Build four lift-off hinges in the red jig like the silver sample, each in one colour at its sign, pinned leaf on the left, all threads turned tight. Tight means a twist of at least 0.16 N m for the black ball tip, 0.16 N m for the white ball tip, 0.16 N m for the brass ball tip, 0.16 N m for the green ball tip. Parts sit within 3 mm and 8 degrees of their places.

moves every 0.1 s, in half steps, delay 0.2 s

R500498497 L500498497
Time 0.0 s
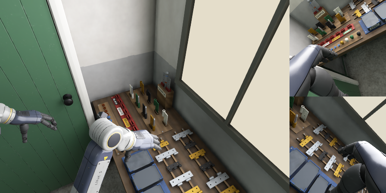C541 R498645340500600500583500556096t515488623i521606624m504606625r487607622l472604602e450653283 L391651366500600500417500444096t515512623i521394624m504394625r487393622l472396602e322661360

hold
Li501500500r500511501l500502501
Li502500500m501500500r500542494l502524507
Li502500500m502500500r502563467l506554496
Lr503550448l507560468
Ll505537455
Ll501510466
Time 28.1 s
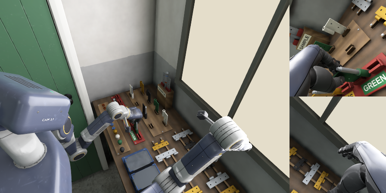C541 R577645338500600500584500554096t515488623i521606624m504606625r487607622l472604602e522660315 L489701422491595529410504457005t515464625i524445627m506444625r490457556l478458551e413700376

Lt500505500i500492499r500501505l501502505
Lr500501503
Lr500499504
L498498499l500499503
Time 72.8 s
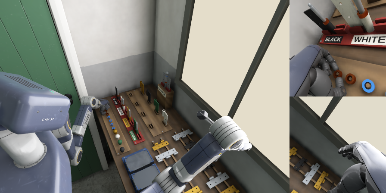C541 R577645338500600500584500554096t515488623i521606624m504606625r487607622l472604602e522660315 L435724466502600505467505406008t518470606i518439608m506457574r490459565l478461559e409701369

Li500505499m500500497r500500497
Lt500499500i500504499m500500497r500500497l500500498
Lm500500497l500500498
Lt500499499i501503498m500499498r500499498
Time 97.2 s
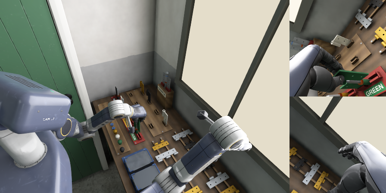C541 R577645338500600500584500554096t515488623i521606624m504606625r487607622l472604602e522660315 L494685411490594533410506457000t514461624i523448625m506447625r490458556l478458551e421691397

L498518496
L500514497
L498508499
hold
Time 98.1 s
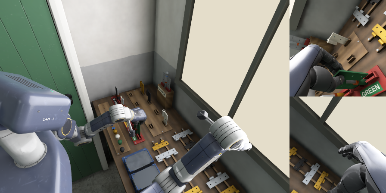C541 R577645338500600500584500554096t515488623i521606624m504606625r487607622l472604602e522660315 L494691411490594533410506456000t514461624i523448625m506447625r490458556l478458551e418694392

L497526498
L498530496
L500530497
L498524499e486508479
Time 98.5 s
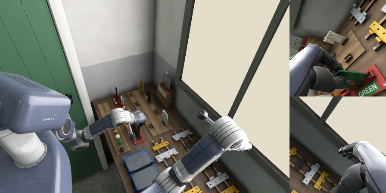C541 R577645338500600500584500554096t515488623i521606624m504606625r487607622l472604602e522660315 L494696411490593535410507456000t514461624i523448625m506447625r490458556l478458551e414697386

L498516499t502486495i499508497m500506498r500499500e490504487
L497508498t500495498i500503499m500502499r500499500e495502494
L498502496t500501500i500499500m500499500r500501500
Lt500502500i500498500m500498500r500501500
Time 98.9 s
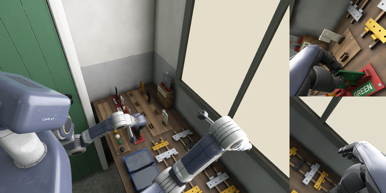C541 R577645338500600500584500554096t515488623i521606624m504606625r487607622l472604602e522660315 L494700411490593535410507456000t514462624i524447626m506446625r490457556l478458551e412698381

Lt500503500i499497500m500497500
Lt500504500i499496500m500496500
Lt500507500i500490500m500492500r500500503l501502502
Lt501506500m500493500r500501504l500501503
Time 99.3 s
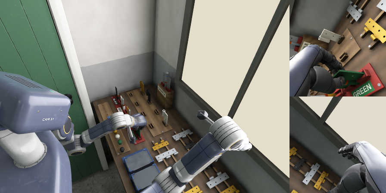C541 R577645338500600500584500554096t515488623i521606624m504606625r487607622l472604602e522660315 L494700410490593535410507456007t514465624i523444626m506443625r490458556l478458551e412698381

Lm500495500r500501507l500502505
hold
Lr500501504
Lr500500502l500500502
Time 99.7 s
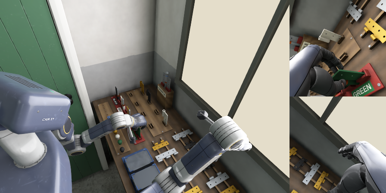C541 R577645338500600500584500554096t515488623i521606624m504606625r487607622l472604602e522660315 L494700410490593535410507456020t515471624i523435626m506436625r490459563l478460556e412698382

Lr500500502
hold
Ll501500501
L498496499
L498486499
L500472500l500500501
L506454505
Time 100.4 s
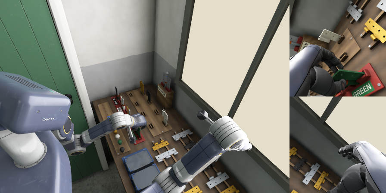C541 R577645338500600500584500554096t515488623i521606624m504606625r487607622l472604602e522660315 L494700410490593535410507456021t515471624i523435626m506436625r490460566l479461559e413698383

L517444510
L543458523
L566480535499502502500
L582494544
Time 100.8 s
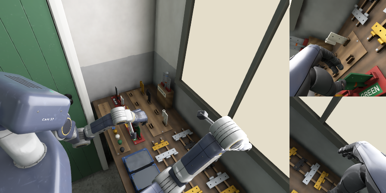C541 R577645338500600500584500554096t515488623i521606624m504606625r487607622l472604602e522660315 L499690414490593535410507456021t515471624i523435626m506436625r490460566l479461559e421691396

L588500549498502499500e553456543
L590502550498504499500e552454537
L587502551e555456529
L584502548500502500500
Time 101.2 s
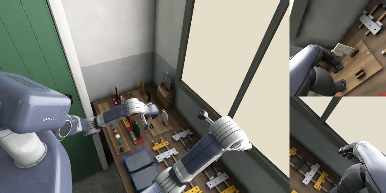C541 R577645338500600500584500554096t515488623i521606624m504606625r487607622l472604602e522660315 L518689424489594533409505458021t515471624i523435626m506436625r490460566l479461559e433682406

L576502545500502500500
L556502532
L533502520
L513502510
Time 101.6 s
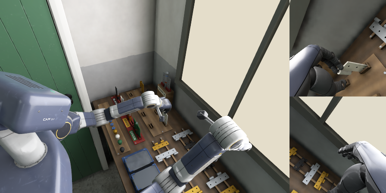C541 R577645338500600500584500554096t515488623i521606624m504606625r487607622l472604602e522660315 L533690433489594533409503459021t515471624i523435626m506436625r490460566l479461559e444673409

hold
hold
hold
L498508499
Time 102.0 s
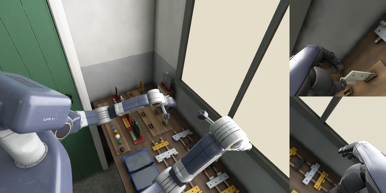C541 R577645338500600500584500554096t515488623i521606624m504606625r487607622l472604602e522660315 L536690435489594533409504459021t515471624i523435626m506436625r490460566l479461559e445673409

L498518499498502499500
L497532500
L497542500500500500500
L498536499
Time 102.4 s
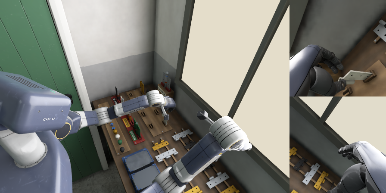C541 R577645338500600500584500554096t515488623i521606624m504606625r487607622l472604602e522660315 L536693435490594533409504460021t515471624i523435626m506436625r490460566l479461559e444675408

L498524496
L498512496
hold
L498498499
